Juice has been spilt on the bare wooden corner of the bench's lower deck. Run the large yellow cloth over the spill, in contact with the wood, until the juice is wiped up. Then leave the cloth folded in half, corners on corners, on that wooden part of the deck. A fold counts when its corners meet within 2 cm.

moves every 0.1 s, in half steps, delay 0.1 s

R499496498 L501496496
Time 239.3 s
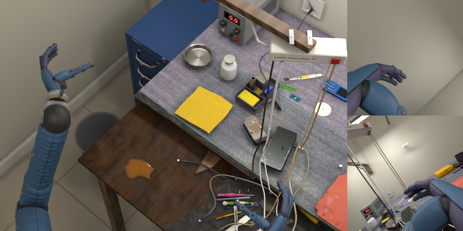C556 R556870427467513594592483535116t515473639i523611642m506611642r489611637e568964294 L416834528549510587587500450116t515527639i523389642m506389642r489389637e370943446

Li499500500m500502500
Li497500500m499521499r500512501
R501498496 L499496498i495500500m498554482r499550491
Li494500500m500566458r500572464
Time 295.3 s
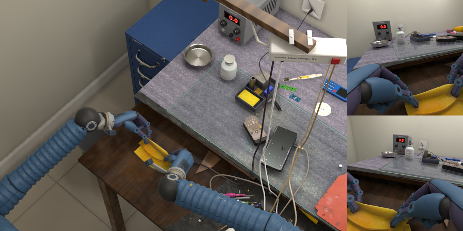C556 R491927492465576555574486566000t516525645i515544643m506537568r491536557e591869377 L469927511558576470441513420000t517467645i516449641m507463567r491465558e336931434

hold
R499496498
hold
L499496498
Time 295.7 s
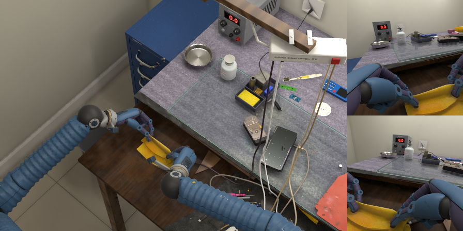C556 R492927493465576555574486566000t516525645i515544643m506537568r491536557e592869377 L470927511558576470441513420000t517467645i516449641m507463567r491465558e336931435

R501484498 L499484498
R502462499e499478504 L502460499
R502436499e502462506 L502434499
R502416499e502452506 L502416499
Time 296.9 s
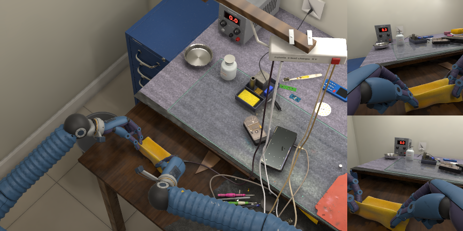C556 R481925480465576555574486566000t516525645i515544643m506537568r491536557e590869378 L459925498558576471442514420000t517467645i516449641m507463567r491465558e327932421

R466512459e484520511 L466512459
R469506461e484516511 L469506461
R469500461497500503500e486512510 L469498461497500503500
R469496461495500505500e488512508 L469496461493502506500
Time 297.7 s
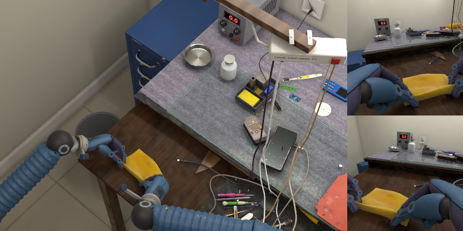C556 R467927463461576551575494566000t516525645i515544643m506537568r491536557e586875381 L445927482555576466441507419000t517467645i516449641m507463567r491465558e317932404

R469492461493500506500e488514508 L469492461491502506500
R469488461493500506500e486506510 L469488463493502506500
R472474466495500505500 L472474466493500506500
R478456471495500505500 L476454471495500504500
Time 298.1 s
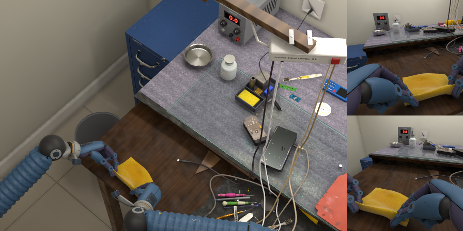C556 R461925456457577548575500566000t516525645i515544643m506537568r491536557e583877382 L438925475552577462441500419000t517467645i516449641m507463567r491465558e313930399

R484436479e494476510 L484436479497502503500
R493426489e499462511 L493426489
R499424496e500460508 L499424496
R501434498e500468506 L501432498498500501500
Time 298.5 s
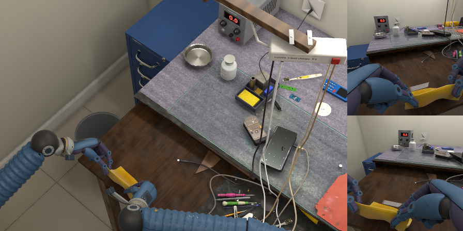C556 R458911453456577547575502566000t516525645i515543643m506537568r491536557e583870384 L436911472551577461440498420000t517467645i516449641m507463567r491465558e311925404

R502460499e501482504 L502460501
R505506503e500506500 L505506503
R511540511e505524495 L511540511502500499500
R520552521502500499500e508528490 L520552521
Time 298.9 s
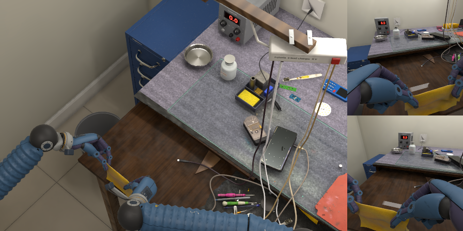C556 R460911455456577546575502566000t516525645i515543643m506537568r491536557e584869383 L437911473551577460441498420000t517467645i516449641m507463567r491465558e311924406

R526552528505500496500e509528487 L526552528505500496500
R529552529507500494500e506520490 L529550529507500494500
R532546533508500492500e504514493 L529544531509500494500
R534538534508500492500e505510495 L530536535511500493500
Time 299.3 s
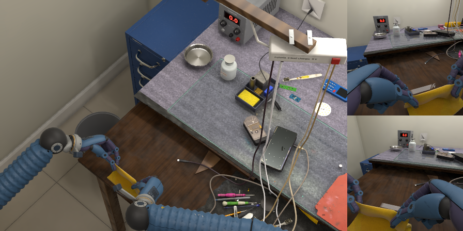C556 R466922462459577550575497566000t516525645i515544643m506537568r491536557e586873381 L443922480553576463440503420000t517467645i516449641m507463567r491465558e314927407

R532526535508500492500e503506497 L532528535512498492500
R532514533508500492500e501502498 L532516535511498493500
R530504533506500492500e503496497 L530504533509498494500
R532500533507500494500e505494496 L530498533507500494500
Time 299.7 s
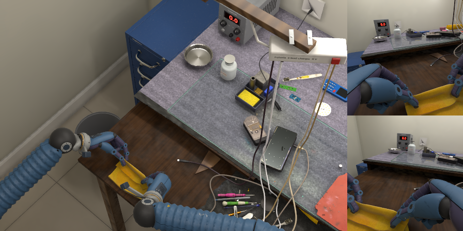C556 R472926470464576553574489566000t516525645i515544643m506537568r491536557e587873380 L450926489557576469441511420000t517467645i516449641m507463567r491465558e319931411

R532498533505500496500e507494496 L532498533505500496500
R532498533e505494496 L532498535
R532496535e505494496 L532494535
R532496535e505496496 L530494535
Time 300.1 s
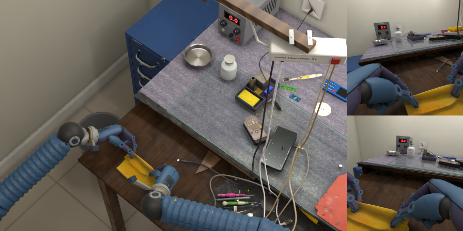C556 R479927477465576555574486566000t516525645i515544643m506537568r491536557e589871379 L457927496558576470441513420000t517467645i516449641m507463567r491465558e324931419

R535496536e505498496 L530496535
R532494535e503498497 L532496535
R532496535e502498499 L532496535
R532496535e500498500 L532494535
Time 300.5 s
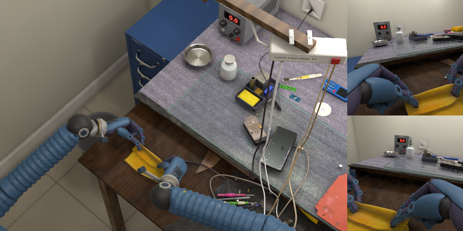C556 R486927485465576555574487566000t516525645i515544643m506537568r491536557e591870377 L464927504558576470441513420000t517467645i516449641m507463567r491465558e329929428

R532498533 L530496533
R529494531 L529494531
R520488519498500501500e499494502 L520486521
R507470504497500503500e499480504 L505468505497500503500
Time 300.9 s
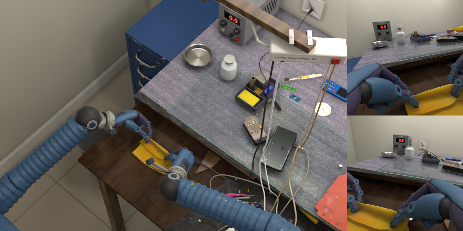C556 R491926492465576554574487566000t516525645i515544643m506537568r491536557e592869377 L469926511558576470441513420000t517467645i516449641m507463567r491465558e335929435

R492456488494500508500e502478501 L492456488493500506500
R484454478491500513500e504482499 L484454478488498509500
R480464472491500513500e502492499 L478466473486498510500
R475480469492500508500e497498503 L475478469489500507500
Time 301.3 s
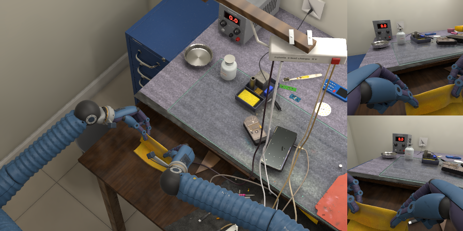C556 R489918489459576550575496567000t516525645i515544643m506537568r491536557e593864376 L466918507554577465441504419000t517467645i516449641m507463567r491465558e331922438

R478490473493500506500e493504506 L479490475493502504500
hold
L498496494
R501496498 L501496498501500502500
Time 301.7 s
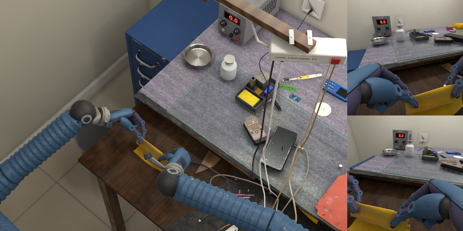C556 R486918485457577548575500567000t516525645i515544643m506537568r491536557e593865376 L464918504552576462441500420000t517467645i516449641m507463567r491465558e329921437

hold
hold
hold
hold
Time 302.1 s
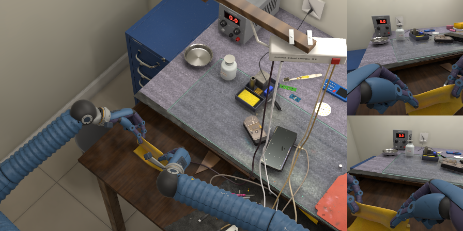C556 R486918485457577548575500567000t516525645i515544643m506537568r491536557e593864376 L464918504552577462441500420000t517467645i516449641m507463567r491465558e329920437

hold
R502498491498500501500 L497496488498500501500
R503502487494498502500 L494496477497498503500
R504504484492498502500 L493498473495498504500
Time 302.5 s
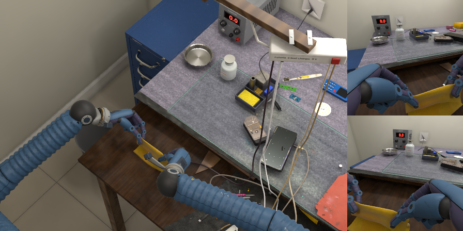C556 R486918484457578546574502567000t516525645i515543643m506537568r491536557e594865376 L463918502551577461441498419000t517467645i516449641m507463567r491465558e328920436

R505506486491498505500 L493500475493498506500
R504510493490496503500 L496506478493498506500
R506512500490496503500 L498510484493498506500
R505512505490498503500e495498505 L503516495493498504500
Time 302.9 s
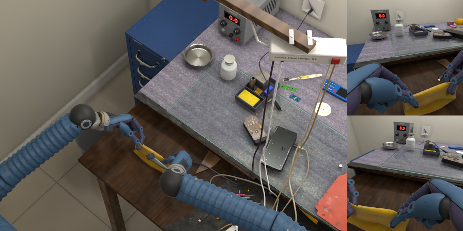C556 R487921483454579540573508568000t516525645i515543643m506537568r491536557e594865375 L462920498549577458443492418000t517467645i516449641m507463567r491465558e326919436

R506510507490498503500e495496505 L506516507493498504500
R506510509490496503500e495498505 L509516512493498506500
R508510508490496503500 L512514513493498506500
R508510506490498503500 L514514513493496504500
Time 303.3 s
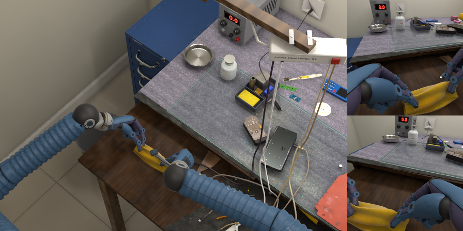C556 R488924484452581533571514569000t516525645i515543643m506537568r491536557e594864375 L464924500547576455444486418000t517467645i516449641m507463567r491465558e328918439

R508508506492498502500 L511512511495496504500
R503504503 L506506507
hold
hold
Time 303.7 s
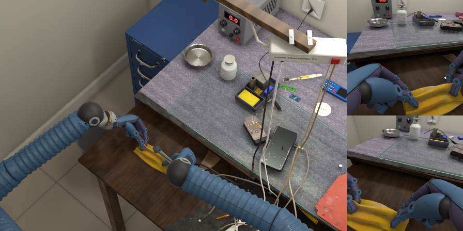C556 R489926485451582529570517569000t516525645i516543643m506537568r491536557e594865376 L465926502546575454446483418000t517467645i516449641m507463567r491465558e330918440

hold
hold
hold
hold
